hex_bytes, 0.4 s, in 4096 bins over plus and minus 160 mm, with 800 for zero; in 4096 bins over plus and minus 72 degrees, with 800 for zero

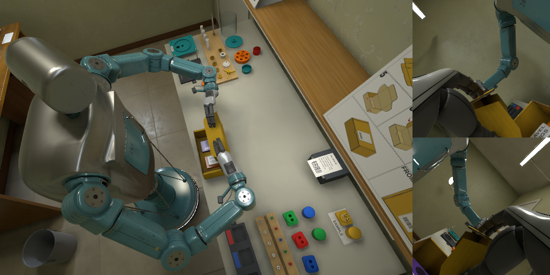R -46 813 347, -20 67 71, -29 -74 61, 80, tips 15 0 125, 21 94 127, 4 96 125. L -78 813 492, 11 67 -74, 1 74 67, 79, tips 14 0 125, 21 -92 126, 4 -96 126. Base. Camera 993, -11 88 45, 99 13 0

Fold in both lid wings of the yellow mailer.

8317E67E878A8007CB2847FF7C87FC8008147FA8008007F38378157F38767FF83625080B8287FD8007DA7FD8077ED7FF800800800
